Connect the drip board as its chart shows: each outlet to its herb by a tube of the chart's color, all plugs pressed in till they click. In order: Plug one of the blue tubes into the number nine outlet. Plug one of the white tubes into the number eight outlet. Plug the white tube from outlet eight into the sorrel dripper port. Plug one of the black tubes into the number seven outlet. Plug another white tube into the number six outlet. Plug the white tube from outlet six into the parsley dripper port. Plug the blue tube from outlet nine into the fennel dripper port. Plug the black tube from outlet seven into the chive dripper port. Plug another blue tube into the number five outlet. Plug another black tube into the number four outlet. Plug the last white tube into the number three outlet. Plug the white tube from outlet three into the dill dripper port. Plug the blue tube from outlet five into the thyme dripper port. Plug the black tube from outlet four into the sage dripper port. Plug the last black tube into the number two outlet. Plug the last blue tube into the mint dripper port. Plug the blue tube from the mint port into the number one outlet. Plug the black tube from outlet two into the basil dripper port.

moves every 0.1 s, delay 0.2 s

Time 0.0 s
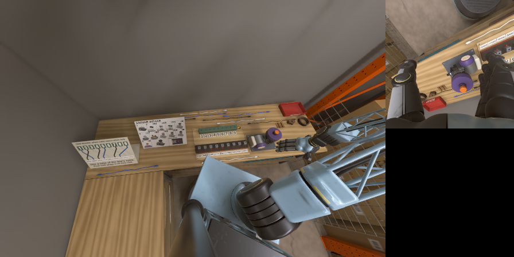C563 R677721318500600500408500539152t500408676i530590678m500590678r470590678e647544288 E523563

hold
Ri500503499r500503499
Ri500513494r500513494
Ri500520490r500520490
Ri500528483r500528483
Ri500521485r500521485
Ri500511491r500511491
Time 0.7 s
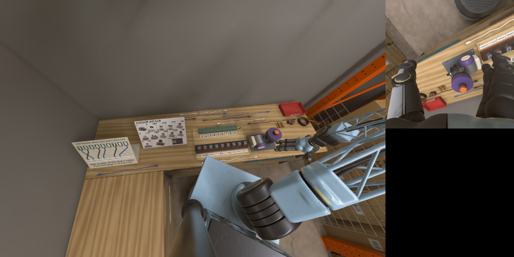C563 R677721318500600500408500539152t500408676i530606671m500590678r470606671e647544288 E523563

Ri500505496r500505496
Ri500509492r500509492
Ri500508492r500508492
Ri500504496r500504496 B500500496
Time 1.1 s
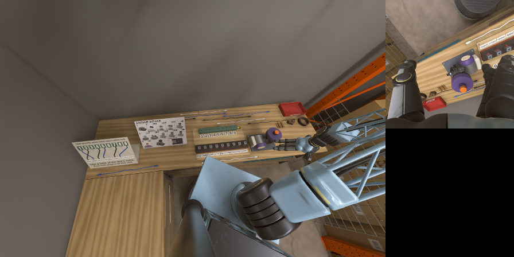C563 R677721318500600500408500539152t500407676i530619662m500590678r470619662e647544288 E523563

Ri500502498r500502498 B500500485
Ri500504496r500504496 B500500471
R501500498 B500500457
Ri500504496r500504496 B500500446
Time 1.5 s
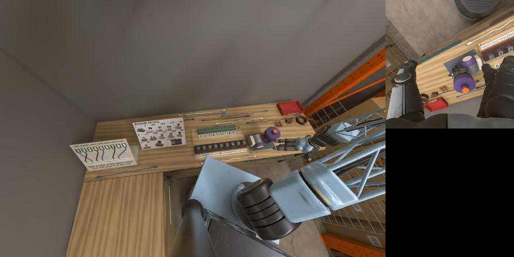C563 R677721318500600500408500539152t500407676i530622660m500590678r470622660e646544289 E523563

R501500499i500503497r500503497 B500500438
B500500434
B500500433
Rr500503497 B500500436
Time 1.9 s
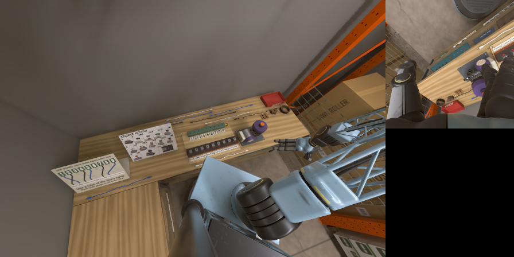C563 R678721317500600500408500539152t500407676i530622660m500590678r470622660e645544290 E523563

B500500442
Ri500503497 B500500451
Rr500503497 B500500462
B500500476
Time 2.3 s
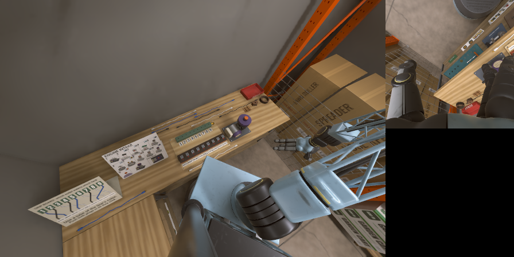C563 R678721318499600500408499539152t500407676i530621660m500590678r470621661e646544289 E523563

R499500501i500503497
R498500502r500503497 B500500498
B500500499
Ri500503497r500503497 B500500497
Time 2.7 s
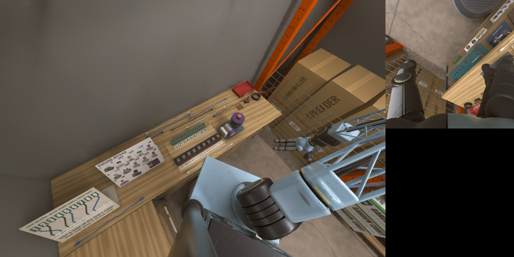C563 R677721318499600500408499539152t500407676i530620661m500590678r470619662e647544288 E523563

Rr500503497 B500500495
Ri500503497r500503497 B500500493
Ri500507494r500503497 B500500492
Ri500507494r500504496 B500500491
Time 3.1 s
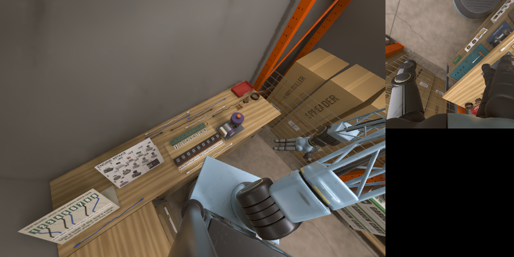C563 R677721318500600500408500539152t500407676i530618663m500590678r470617664e647544288 E523563

Ri500508493 B500500489
Ri500503497r500506495 B500500488
B500500487
B500500486
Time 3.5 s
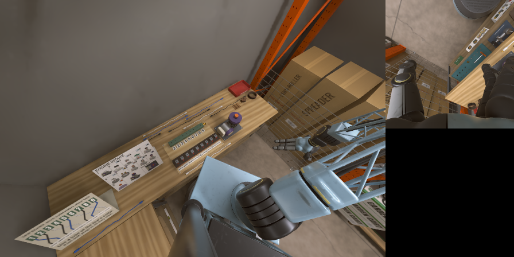C563 R677721318500600500408500539152t500407676i530625657m500590678r470615665e646544289 E523563

Rr500505496 B500500485
Rr500505496 B500500484
Rr500505496 B500500483
Rr500504496 B500500483
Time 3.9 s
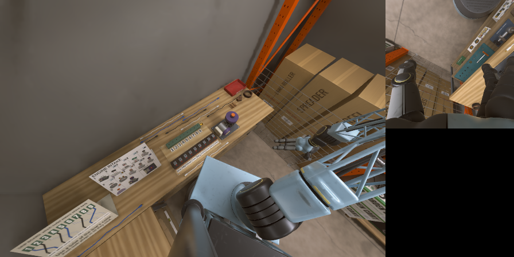C563 R677721318500600500408500539152t500407676i530625657m500590678r470619662e646544289 E523563

Rr500503497 B500500483
B500500483
B500500482
B500500482
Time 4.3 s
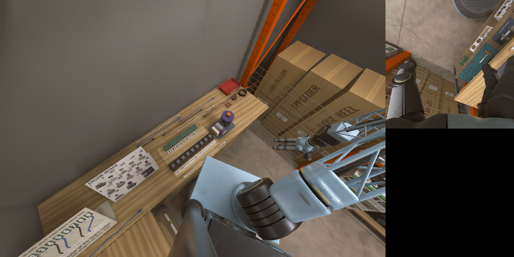C563 R677721318500600500408500539152t500407676i530625657m500590678r470624658e646544289 E523563

B500500482
B500500483
B500500484
B500500484
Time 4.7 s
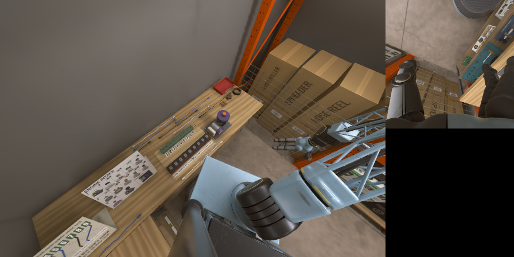C563 R677721318500600500408500539152t500407676i530625657m500590678r470624657e646544289 E523563

B500500484
B500500485
B500500486
B500500487
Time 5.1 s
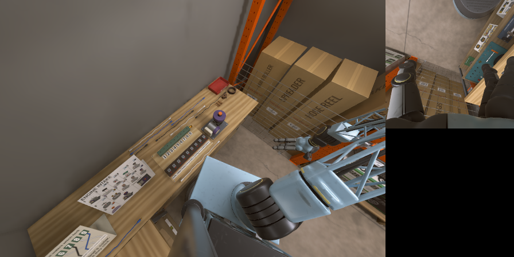C563 R677721318500600500408500539152t500407676i530625657m500590678r470624657e646544289 E523563

B500500489
B500500490
B500500491
B500500492
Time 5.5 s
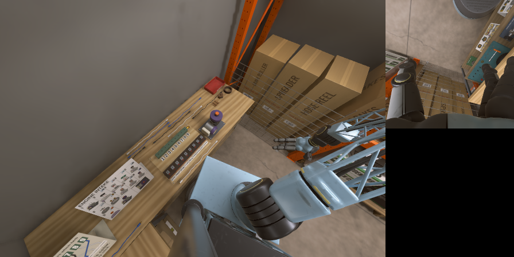C563 R677721318500600500408499539152t500407676i530625657m500590678r470624657e647544288 E523563

B500500494
B500500495
B500500497
hold
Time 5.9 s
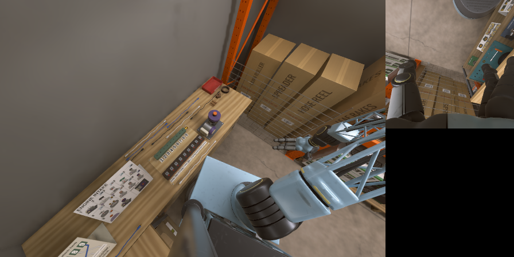C563 R677721318500600500408499539152t500407676i530625657m500590678r470624657e647544288 E523563

hold
hold
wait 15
E509497
E532490
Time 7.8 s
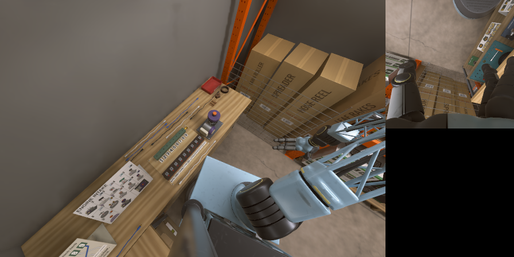C563 R677721318500600500408500539152t500407676i530625657m500590678r470624657e647544288 E523563

E565480
E592471
E603467
E592471
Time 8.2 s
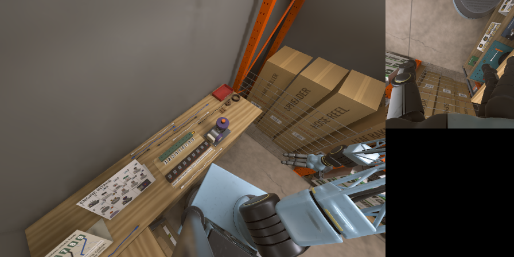C560 R688722288500600500416500554152t500407676i530625657m500590678r470624657e653545263 E533560

E563480
hold
hold
hold
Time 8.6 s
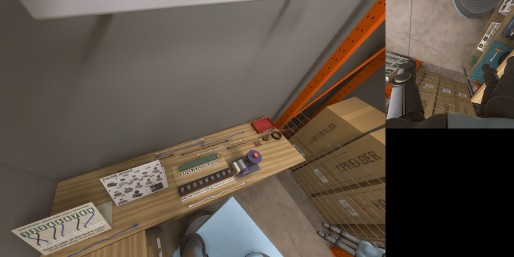C553 R695724216500600500440500580152t500407676i530625657m500590678r470624657e654547206 E554553

hold
hold
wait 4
R500499500e496501499
Re494502499
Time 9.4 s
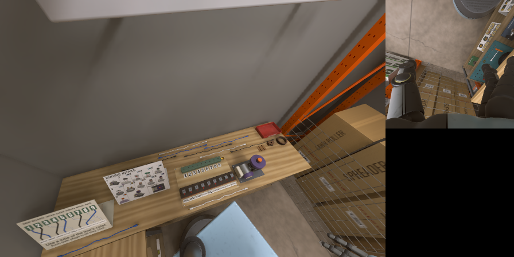C553 R695724211500600500443500582152t500407676i530625657m500590678r470624657e653547202 E555553

Re493502499
Re493502498
Re491504498
Re490504498
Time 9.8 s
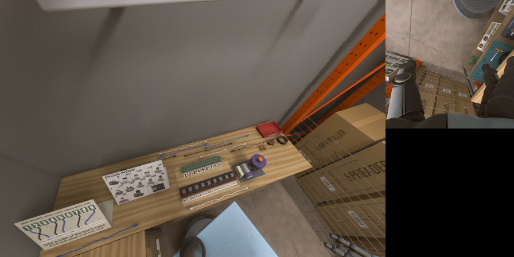C553 R695720211500600500443500582152t500407676i530625657m500590678r470624657e651544202 E555553

Re489505498
Re488505497
R500499500e486506497
Re486507497
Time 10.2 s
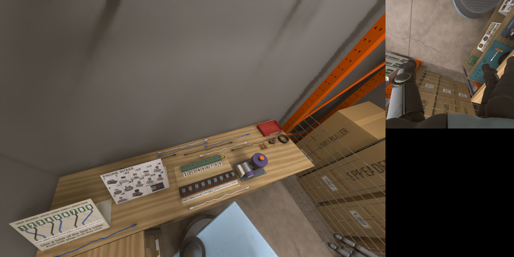C553 R695714211500600500443500582152t500407676i530625657m500590678r470624657e647539201 E555553

Re486507497
Re486508498
Re486508498
Re486509498
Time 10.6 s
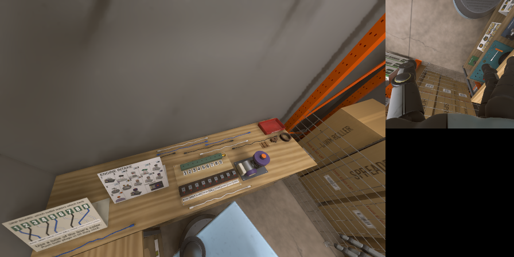C553 R695705211500600500442500582152t500407676i530625657m500590678r470624657e641533200 E555553

R499500500e486509498
Re486509498
Re486509499
Re486510499
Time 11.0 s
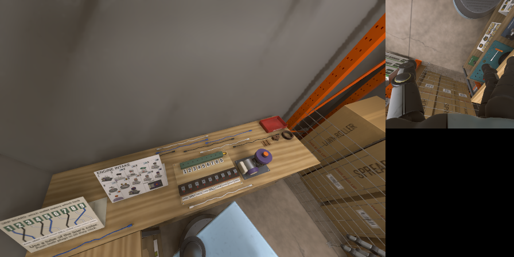C553 R695696211500600500443500582152t500407676i530625657m500590678r470624657e635528199 E555553

Re486511499
Re486511500
Re486511500
Re486512500
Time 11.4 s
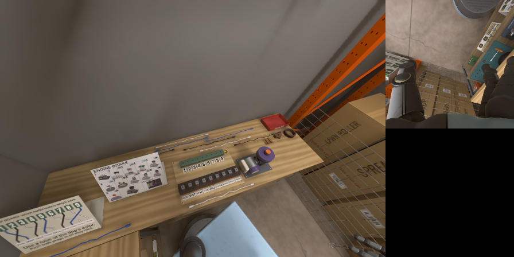C553 R695687211500600500442500582152t500407676i530625657m500590678r470624657e628523199 E555553

Re486512500
Re489511500
R500500500e492508500
R500501500e494507500
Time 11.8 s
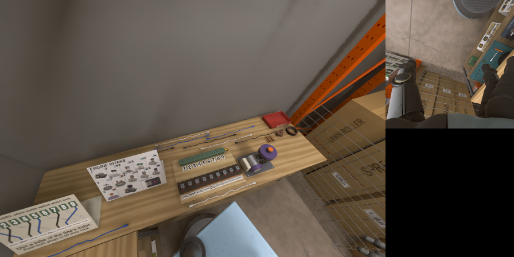C553 R695678211500600500442500582152t500407676i530625657m500590678r470624657e622519199 E555553

Re495506500
hold
Re498503500
R500501500
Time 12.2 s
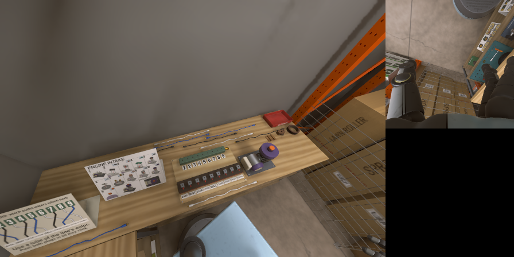C553 R695674211500600500442500582152t500407676i530625657m500590678r470624657e618518199 E555553

hold
hold
hold
hold
B500500503
